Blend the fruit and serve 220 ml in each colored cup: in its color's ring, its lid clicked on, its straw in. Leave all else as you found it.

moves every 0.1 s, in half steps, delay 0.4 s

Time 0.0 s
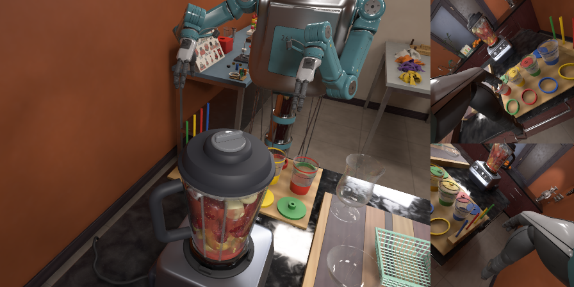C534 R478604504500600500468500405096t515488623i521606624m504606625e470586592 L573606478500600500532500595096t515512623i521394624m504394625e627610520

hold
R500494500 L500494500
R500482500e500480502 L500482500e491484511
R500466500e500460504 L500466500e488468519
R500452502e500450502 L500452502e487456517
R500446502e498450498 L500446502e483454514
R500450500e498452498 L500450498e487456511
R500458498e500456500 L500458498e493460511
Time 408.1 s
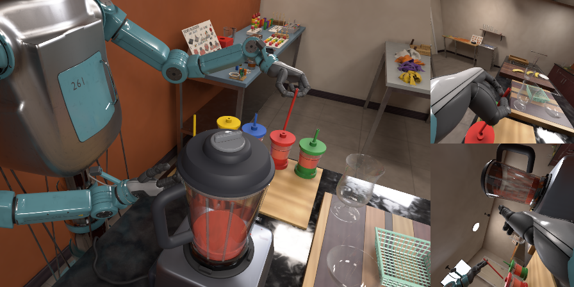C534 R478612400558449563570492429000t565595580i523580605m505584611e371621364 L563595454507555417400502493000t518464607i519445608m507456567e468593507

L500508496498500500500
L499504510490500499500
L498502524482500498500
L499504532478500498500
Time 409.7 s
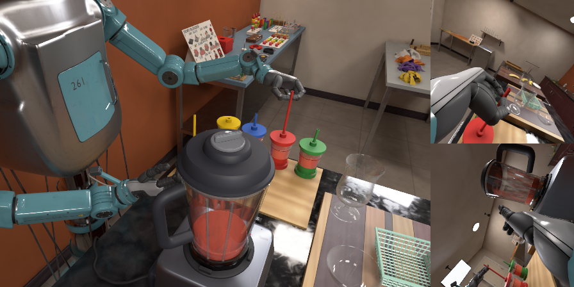C534 R478612400558449563570492429000t565595580i523580605m505584611e371621364 L562601460508535407400503493000t518464607i519445608m507456567e463600509

L500560500
L500544500
L500530500t500497499i500503498
L500518500t500498499
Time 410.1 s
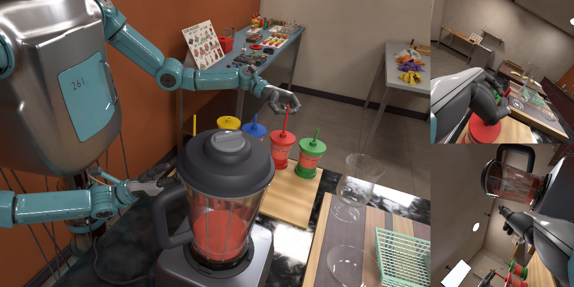C534 R478612400558449563570492429000t565595580i523580605m505584611e371621364 L562614461507534406400503493000t518464607i519445608m507456567e463601507

L500510500i500502498
hold
L500502500
hold
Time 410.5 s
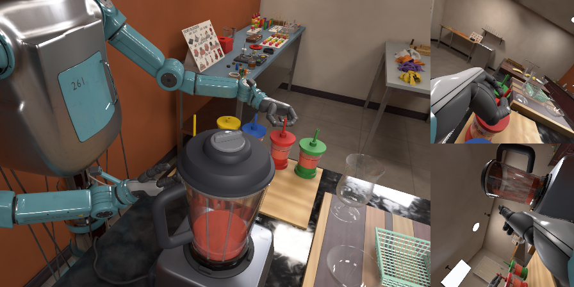C534 R478612400558449563570492429000t565595580i523580605m505584611e371621364 L562625460508534406400503493000t518464607i519445608m507456567e463600505

hold
Li500502499
Lt500499500i500501500
Lt500501500i500499500
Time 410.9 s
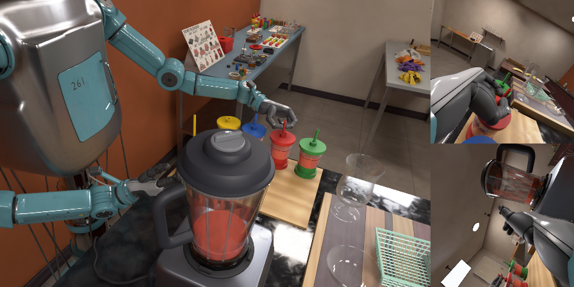C534 R478612400558449563570492429000t565595580i523580605m505584611e371621364 L562626460508534406400503493000t518464606i519445607m507456567e464600504

Lt500502500
Lt500503500i500498500
Lt500503500i500497500
Lt500506500i499493500m500500502
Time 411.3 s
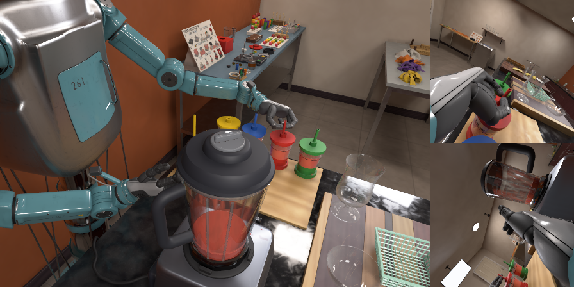C534 R478612400558449563570492429000t565595580i523580605m505584611e371621364 L562626460508534406400503493000t518464606i519445608m507456567e464600504

Lt500508500i499490500m500501504
Lt500506500i499492500m500501505
Lm500500504
Lm500500503
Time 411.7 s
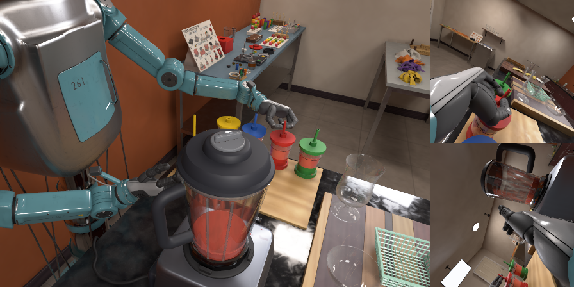C534 R478612400558449563570492429000t565595580i523580605m505584611e371621364 L562626460508534406400503493002t517466606i519443608m507456567e464600504

hold
hold
L500468500
L498434500
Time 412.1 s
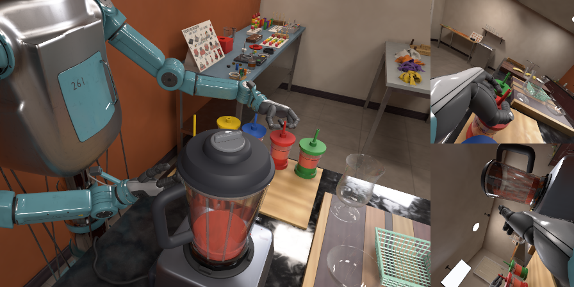C534 R478612400558449563570492429000t565595580i523580605m505584611e371621364 L562626460508534406400503493014t517473606i518433608m507457573e464600504

L492414503500502500500
L482414504500504500500
L453444512500510502500
L422478521500518502500
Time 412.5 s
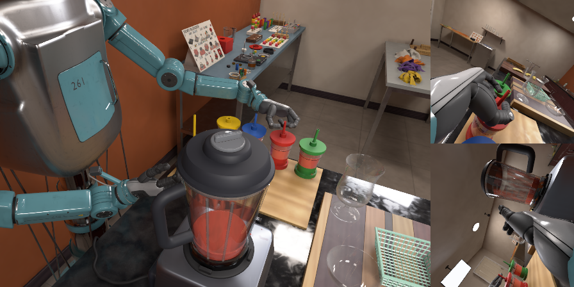C534 R478612400558449563570492429000t565595580i523580605m505584611e371621364 L562621461508534406400503493014t517473606i518433608m507457574e462601506

L404498527498522500500
L402502527498524500500
L404502525500524502500
L404502525500524502500
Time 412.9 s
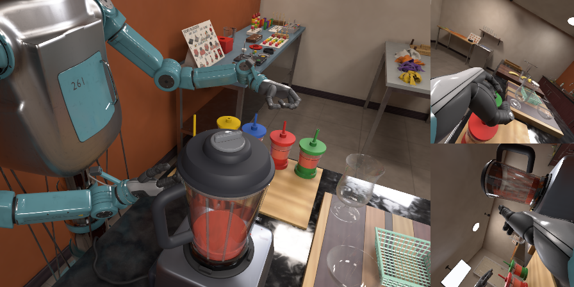C534 R478612400558449563570492429000t565595580i523580605m505584611e371621364 L557607462504535406400502496014t517473606i518433608m507457574e459603511

L404502525500524500500
L404502527500522500500
L406510522500522502500
L407518518500522502500
